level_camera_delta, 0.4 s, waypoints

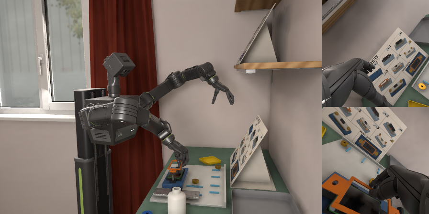R 87 440 1263, 3 100 2, 94 -3 -35, 1, tips 12 31 105, 21 44 106, 6 46 105, -9 36 47, -18 35 42. L 323 183 1490, 0 100 0, -89 0 45, 81, tips 13 10 103, 18 -89 104, 3 -90 105, -11 -90 102, -24 -88 86. Base. Camera 527, 0 13 99, 100 2 0

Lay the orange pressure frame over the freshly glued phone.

R500504500500500500499t503515495i498494498m499494497r500500500l501499501 L500500500500500500500 B501500500
